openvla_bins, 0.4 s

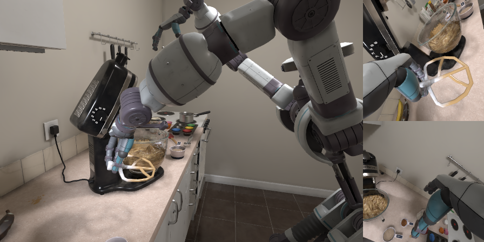R -67 -378 1156, -4 97 24, -98 -9 20, 119, tips 21 -14 152, 30 130 154, 6 130 155. L -222 145 757, -28 95 14, 46 26 -85, 19, tips 18 -36 152, 30 -72 153, 6 -78 154. Camera 1416, 3 -97 -24

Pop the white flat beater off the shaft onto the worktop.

128 128 127 128 128 128 255 128 128 128 128 128 128 128 128 128 97 194 121 107 125 102 8 128 128 128 128 128 128 128 128 128
